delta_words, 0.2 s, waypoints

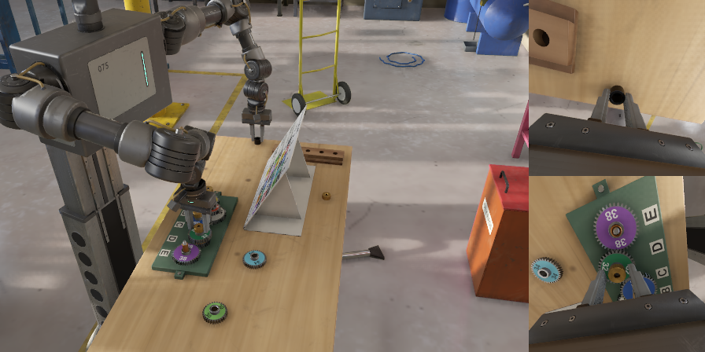R -214 909 1076, 0 100 0, -94 0 33, 39. L -51 964 1680, 0 100 0, -98 0 20, 26. Base. Camera 988, -1 56 83, 100 2 0

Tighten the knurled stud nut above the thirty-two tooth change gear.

R away 1 ccw 28 L right 1 tipaway 0 close 26 B500500500
